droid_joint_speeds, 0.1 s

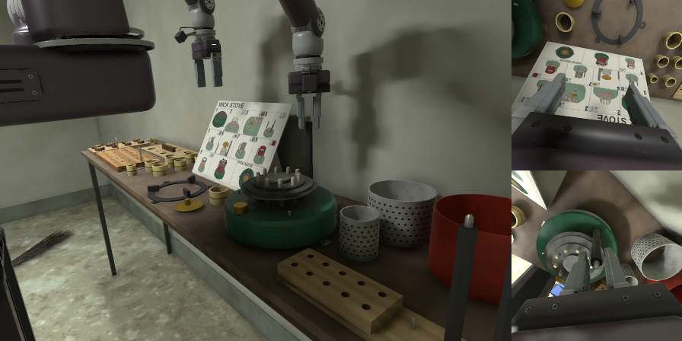R joints -14 45 31 58 0 46 146, 542 -68 231, 0 0 -100, 75 -66 0, 26. L joints 15 40 -6 104 0 43 -15, 478 296 338, 0 0 -100, 0 100 0, 94. Torso joints 878. Base. Camera -36 -625 352, 57 77 -28, 80 -60 -6

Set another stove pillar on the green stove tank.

[0.24, -0.61, 0.35, 0.33, 0.00, -0.09, -0.81, 0.72, -0.01, 0.01, -0.01, -0.01, 0.00, 0.01, 0.01, 0.00, -0.001, 0.000, 0.000, 0.00]
